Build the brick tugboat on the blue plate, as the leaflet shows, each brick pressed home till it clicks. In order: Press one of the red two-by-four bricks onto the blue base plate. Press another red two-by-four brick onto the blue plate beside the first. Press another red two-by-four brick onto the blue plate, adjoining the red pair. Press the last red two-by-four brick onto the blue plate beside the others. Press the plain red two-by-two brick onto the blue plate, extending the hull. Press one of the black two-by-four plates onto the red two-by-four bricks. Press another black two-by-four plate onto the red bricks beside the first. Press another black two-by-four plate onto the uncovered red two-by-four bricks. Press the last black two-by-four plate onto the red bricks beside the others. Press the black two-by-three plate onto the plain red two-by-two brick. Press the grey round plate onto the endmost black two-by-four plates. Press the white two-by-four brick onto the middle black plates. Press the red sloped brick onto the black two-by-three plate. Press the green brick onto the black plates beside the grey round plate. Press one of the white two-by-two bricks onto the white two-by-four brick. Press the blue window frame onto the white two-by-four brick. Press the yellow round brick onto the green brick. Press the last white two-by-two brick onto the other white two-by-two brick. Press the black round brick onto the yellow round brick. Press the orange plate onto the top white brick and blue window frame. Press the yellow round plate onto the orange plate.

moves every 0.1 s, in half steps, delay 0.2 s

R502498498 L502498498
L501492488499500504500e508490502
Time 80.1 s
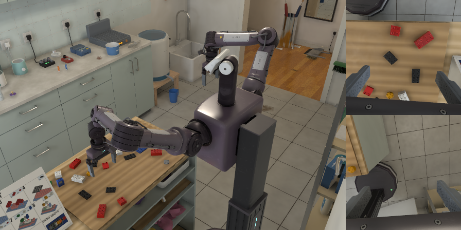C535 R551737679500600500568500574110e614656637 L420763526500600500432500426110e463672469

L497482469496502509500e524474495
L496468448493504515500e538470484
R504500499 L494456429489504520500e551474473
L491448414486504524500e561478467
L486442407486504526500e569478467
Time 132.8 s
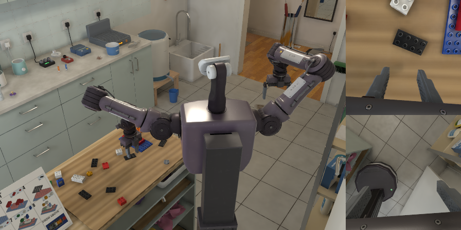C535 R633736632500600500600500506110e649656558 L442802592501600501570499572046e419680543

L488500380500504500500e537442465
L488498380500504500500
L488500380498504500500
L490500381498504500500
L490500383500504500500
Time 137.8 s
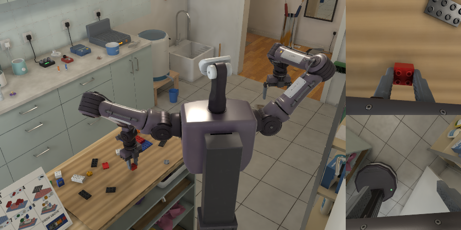C535 R633737632500600500600500506110e649656558 L444806575500600499570500571030e418681532

L506494553500498502500
L504496536500498502500
L504498530500498500500e506596512
L505498530e507558524
L507496532e505530532
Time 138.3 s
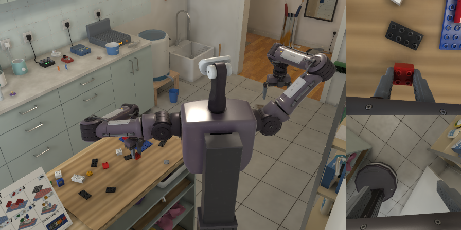C535 R633737632500600500600500506110e649656558 L447805596501600500568500573030e413715535

L507496532502498502500e504514536
L508496537e505506542
L507496541500498500500e506502546
L506496545e507500549
L508496547e509500549
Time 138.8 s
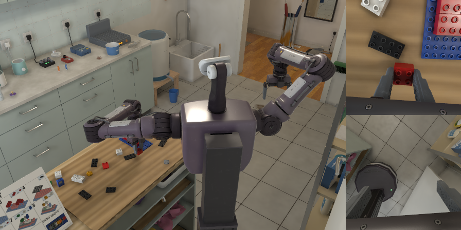C535 R633737632500600500600500506110e649656558 L449805606500600500567500574030e414722543

L507494549502498500500e511498550
L508494555e514496555
L509494558500498500500e518500557
L510496547500498500500e517502549
L507498530e514500536
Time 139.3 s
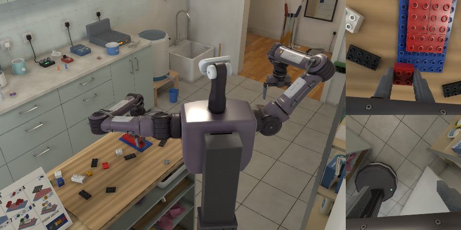C535 R633737632500600500600500506110e649656558 L451804621500600500566500575030e417722556

L504498517502498500500e508496520
L501498506e505494513
L500498500e503498507
hold
hold
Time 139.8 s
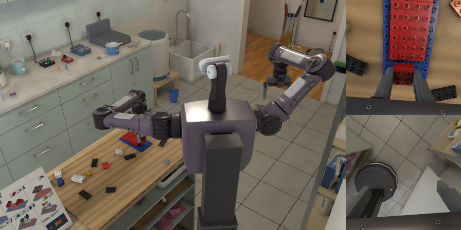C535 R633737632500600500600500506110e649656557 L452804627500600500565500576030e419721564

L502500498
L504514501500498500500
L505526503e507498516
L504528501500498500500
L502520500
L502512500
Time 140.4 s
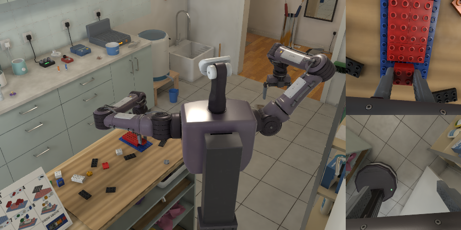C535 R633737632500600500600500506110e649656557 L453807628500600500564500577030e420721565

hold
L500500502
L498500502
L496500499
L497500497
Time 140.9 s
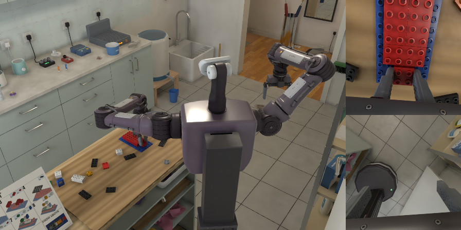C535 R633737632500600500600500506110e649656557 L453810629500600500564500577030e420721566

L497500495
L497500493
L499500494
hold
L505498497
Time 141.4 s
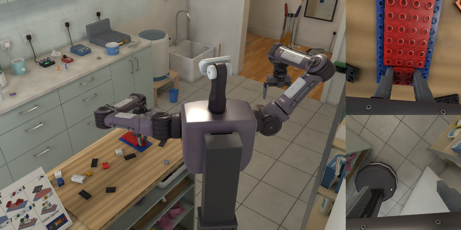C535 R633737632500600500600500506110e649656557 L453810629500600500564500577030e420721566

hold
L502500500
hold
L500504500
L498510500
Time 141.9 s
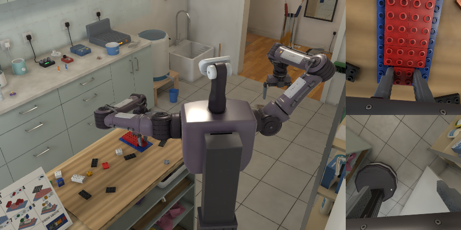C535 R633737632500600500600500506110e649656557 L453810628500600500564500577030e420721566

L498518500
L498522498
L498518498
hold
hold
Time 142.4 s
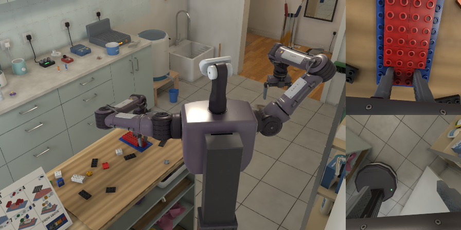C535 R634737631500600500600500506110e649656558 L453811628500600500564500577030e420722566

L500508498500500500510
L500500498500500500511
L500498498
hold
hold
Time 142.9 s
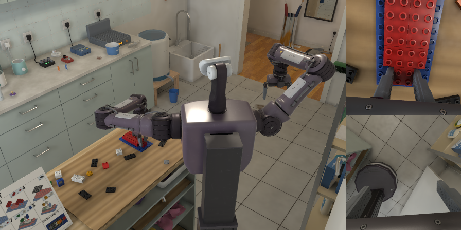C535 R633737632500600500600500506110e649656558 L453811629500600500564500577034e420722566

L501492496
L501476496e500488502
L497460493500502500531e496472499
L480462471500514500500e486464478
L462472444500526500500e476470445
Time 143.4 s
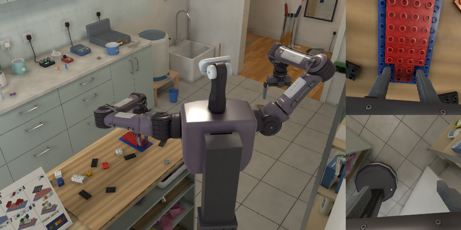C535 R633736632500600500600500506110e649656557 L453808628500600500564500577048e420721566

L449482425500532500500
L446492420500534500500
L454498430500530500500
L465498447500524500500
L477498464498516500500
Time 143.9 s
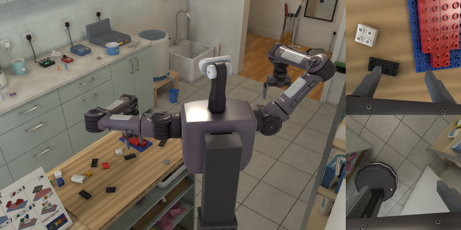C535 R633736632500600500600500506110e649656557 L441802612500600500581500558072e414714549

L486498478498510500500
L494498488
hold
hold
L498520498502500500500
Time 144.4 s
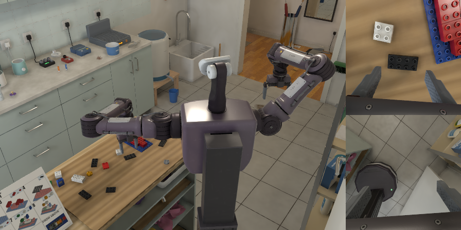C535 R633737632500600500600500506110e649656558 L436802605500600499588500548072e413712539

L498538498502502500500
L499540496
L498536498
L500524498
L500514498500500500460
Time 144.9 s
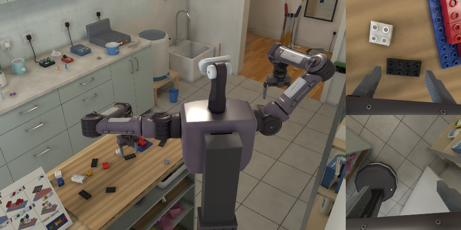C535 R633737632500600500600500506110e649656558 L436810604500600500588500548072e413713540

L500506498500500500460
L500502498500500500460
hold
L502498498500500500460
L502498498500500500490
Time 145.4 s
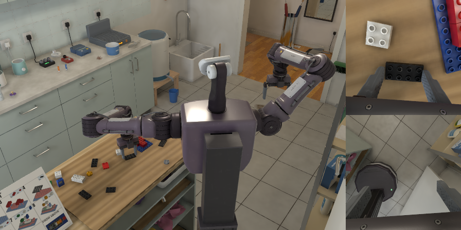C535 R633737632500600500600500506110e649656558 L436813604500600500588500548057e413714541

L500498498502500500490
L500498498502500500490
hold
hold
hold
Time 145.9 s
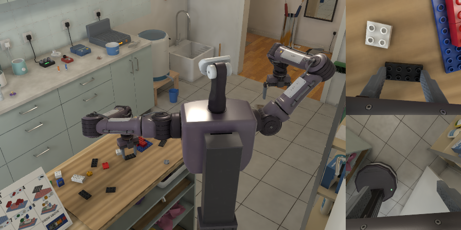C535 R633737632500600500600500506110e649656558 L436813604500600501588500548057e413714541

L500500498
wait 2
L499478506500506500500
L496458516500516500500
L494456534500532500500
L492466554500548500500
L489480565500558500500
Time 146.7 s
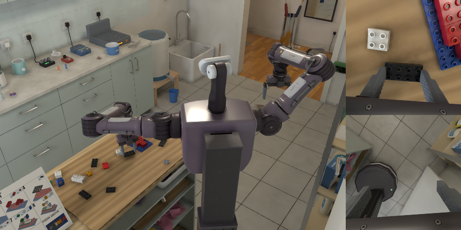C535 R633737632500600500600500506110e649656558 L435808607500600501592500539057e413713541

L488488571500560500500
L488492571500562502500e517500570
L488492569502564502500e519496568
L487492565502560500500
L489494557500554500500
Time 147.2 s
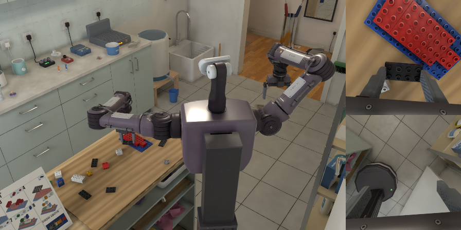C535 R633737632500600500600500506110e649656558 L432804624500600500600500490057e416714556

L491494549500546500500e524484555
L493496539502538500500e521478544
L495496530502528500500e517484535
L498496518500518500500e517492526
L498496510502510500500
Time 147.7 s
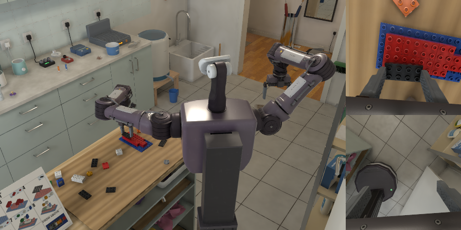C535 R633737632500600500600500506110e649656557 L429802641500600500582500443057e421711570

L497498503500506500500
hold
hold
hold
hold
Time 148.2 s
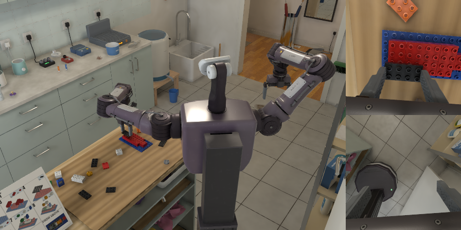C535 R633737632500600500600500506110e649656557 L428802643500600500577500437057e423710573

hold
hold
L503496497
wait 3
L501506496
L501514496
L501516496
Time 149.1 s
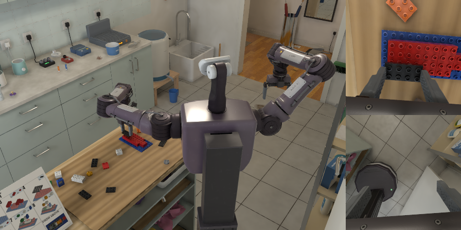C535 R633737632500600500600500506110e649656557 L429802643500600500577500437057e423710573

L501514496
L502508498
L504500499
L504498499
L504498501
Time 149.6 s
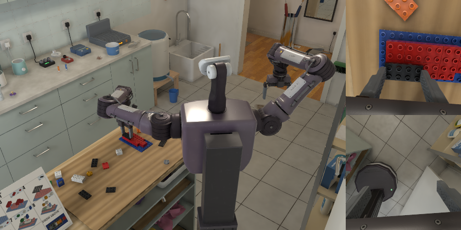C535 R633737632500600500600500506110e649656557 L429806643500600500577500437057e423711573

L502498500
L500498500
L498498500
L496498499
L497500495
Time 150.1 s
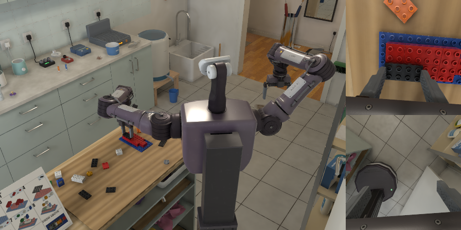C535 R633737632500600500600500506110e649656557 L429806643500600500577500437057e424711574

hold
L499498494
L501500494
hold
L502500498
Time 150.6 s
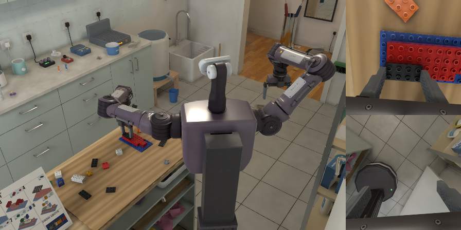C535 R633737632500600500600500506110e649656557 L429806643500600500577500437057e423711574

L502506498
L502514498
L500522498
L500530498
L500530498500500500500
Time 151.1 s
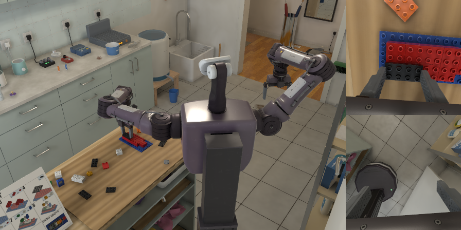C535 R633737632500600500600500506110e649656557 L429806643500600500577500437057e424712574

hold
hold
L500510498500500500510
L501500496500500500511
L501498496
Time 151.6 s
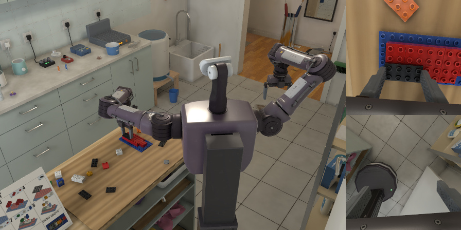C535 R634737631500600500600500506110e649656558 L429807643500600500577500437057e424712574

L501496496
hold
hold
hold
L500496498
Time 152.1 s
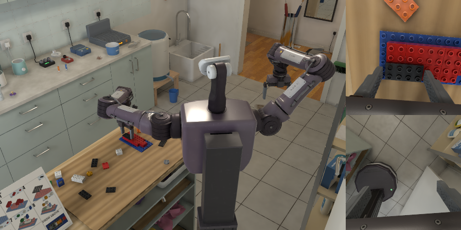C535 R633737632500600500600500506110e649656557 L429807643500600500577500437068e423712573

L502478498500496500500
L511460496500490500504
L528466494500474500500e500482502
L545484490500454500500e503486505
L558494491500442500500e506496510
